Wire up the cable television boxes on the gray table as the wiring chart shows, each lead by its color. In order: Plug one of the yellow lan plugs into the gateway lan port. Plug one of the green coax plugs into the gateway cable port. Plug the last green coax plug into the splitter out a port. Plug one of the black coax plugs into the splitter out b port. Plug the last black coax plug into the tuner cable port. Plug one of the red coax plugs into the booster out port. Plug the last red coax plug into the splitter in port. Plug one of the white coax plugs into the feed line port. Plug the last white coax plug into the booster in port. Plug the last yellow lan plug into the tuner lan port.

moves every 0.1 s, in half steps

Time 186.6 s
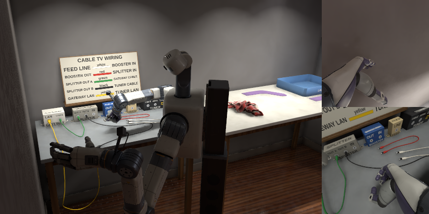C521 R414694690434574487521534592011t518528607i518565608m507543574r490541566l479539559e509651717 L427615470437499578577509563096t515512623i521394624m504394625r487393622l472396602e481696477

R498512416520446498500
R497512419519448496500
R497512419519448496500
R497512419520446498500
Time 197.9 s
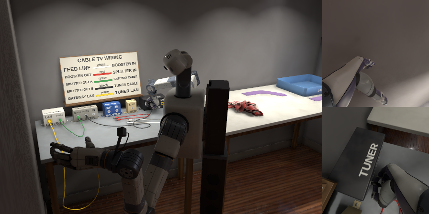C521 R479703783442578523580550533001t515535606i519555608m507545563r490543556l478542551e551630720 L427615470437498578577509563096t515512623i521394624m504394625r487393622l472396602e481696477

R505500493
R503500494
R503500494t503515491i504483489r500501499l500500499
hold
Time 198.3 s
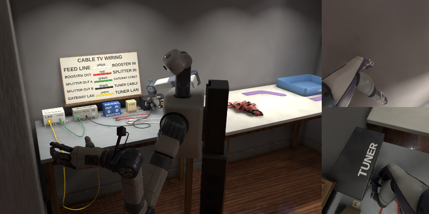C521 R479703783442578523580550533001t517534607i519555608m507545563r490543556l478542551e553630719 L427614470437499578577509563096t515512623i521394624m504394625r487393622l472396602e481696478

Rt502517489i504481488r500500499
Rt502519488i504480486
Rt502519487
Rt501510494i502489493
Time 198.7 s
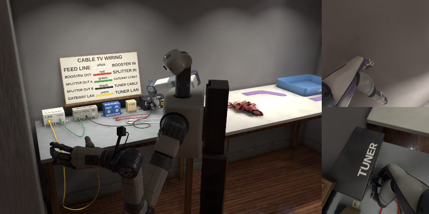C521 R479703783442578523580550533001t517534607i519555609m507545563r490543555l478542550e553630719 L427615470437499578577509563096t515512623i521394624m504394625r487393622l472396602e481696477

Rt500499500i499500500
Rt500498500i499502500
Rt500495501i499504500
Rt500491500i499511499m500499503r500499502l500499501
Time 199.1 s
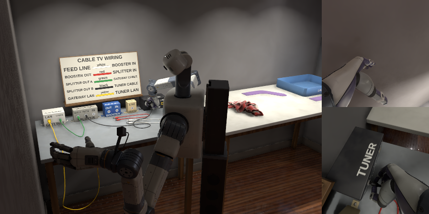C521 R480703782442578523580550533007t517530608i518558609m507545563r490543555l478542550e553630719 L427615470437499578577509563096t515512623i521394624m504394625r487393622l472396602e481696477

Rt500491500i499511498m500499506r500499503l500499503
Rt500499499i499506499r500498507l501498506
Rt500503499m499500506r500498506l501499504
Rm499500506r500499502l501498504
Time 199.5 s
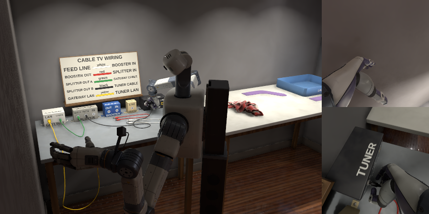C521 R480703782442578523580550533014t517527607i517566608m506544570r490541562l479540555e553630719 L427615470437499578577509563096t515512623i521394624m504394625r487393622l472396602e481696477

Rt500502499i500499500r500500502l501499503
R505492497r500500502
R511480491r500499503l500500502
R514470480502494499500m500500501r500500502
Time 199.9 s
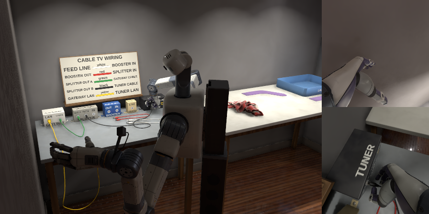C521 R481701781442578523580550533012t517528606i517566608m506544573r490540564l479539558e555629719 L427615470437499578577509563096t515512623i521394624m504394625r487393622l472396602e481696477

R507466468506480499500r500500502l500500501e539488487
R495468459511466498500e542490485
R482476457515454498500
R472486459517446497500
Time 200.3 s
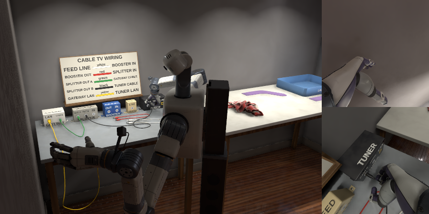C521 R479695772438578513568544558012t517528606i517566608m506544574r490540566l479539559e562626716 L427614470437499578577509563096t515512623i521394624m504394625r487393622l472396602e481696477

R463494459517444497500
R457496462517446497500
R453496462517446497500
R449498463517444497500
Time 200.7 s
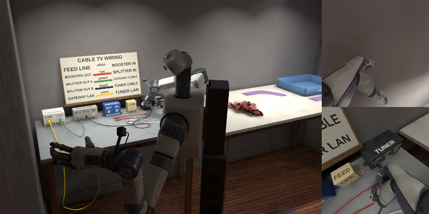C521 R470694764438578498541534585012t517528606i517566608m506544574r490540566l479539559e564624715 L427615470437499578577509563096t515512623i521394624m504394625r487393622l472396602e481696477

R443502466518444499500
R440506468518444499500
R437506471517446497500
R435506475517446497500
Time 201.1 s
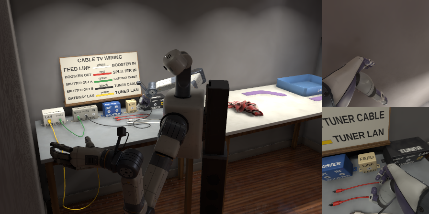C521 R457695756443581484504522597012t517528606i517566608m506544574r490540566l479539559e561625716 L427615470437499578577509563096t515512623i521394624m504394625r487393622l472396602e481696477

R431510477517446497500
R428514479518444499500
R424516484518444499500
R424518488518446499500
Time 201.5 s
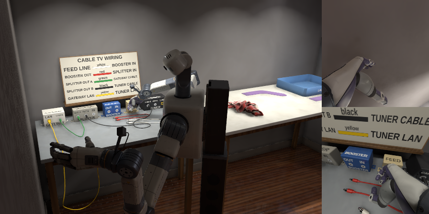C521 R442698752453584473465511593012t517528606i517566608m506544574r490540566l479539559e551630720 L427615470437499578577509563096t515512623i521394624m504394625r487393622l472396602e481696477

R425518490517450497500
R431520492517454497500
R440520493513460499500
R450516494512468500500
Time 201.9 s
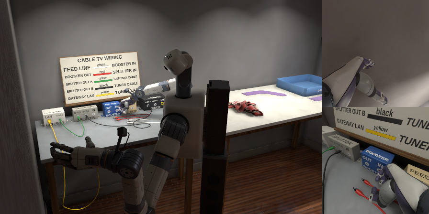C521 R430702749464588469438502578009t517528606i518561607m506544574r490540566l479539559e539636722 L428614470437498578577509563096t515512623i521394624m504394625r487393622l472396602e481696477

R465516499508478498500i499504500
R479512503503488498500i499506501
R490506506i499508501
R495502507499498498500i499509501
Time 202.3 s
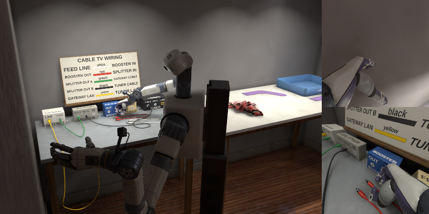C521 R427704748466589470432499573009t517528606i518561607m506544574r490540566l479539559e535639722 L428615470437498578577509563096t515512623i521394624m504394625r487393622l472396602e481696477

Ri498510501
hold
R494502510i498511501
R490510510i498511502
R487522510496498498500i498512502
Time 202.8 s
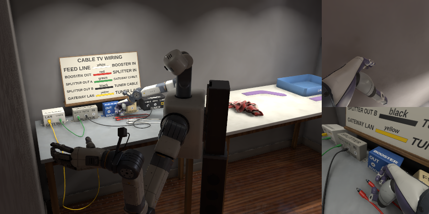C521 R426705748466589470432498573010t517528606i518563607m506544574r490540566l479539559e535639722 L428615469437498578577509563096t515512623i521394624m504394625r487393622l472396602e481696477

R482534508i498512502e470512501
R481544507494498494500i498512501e465512499
R483538507
R491530508
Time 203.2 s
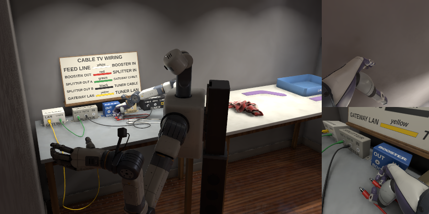C521 R423711746466589469430498571012t517528606i518565608m506544574r490540566l479539559e530641722 L428615469437498578577509563096t515512623i521394624m504394625r487393622l472396602e481696478

R495518512
Ri498510500
hold
hold
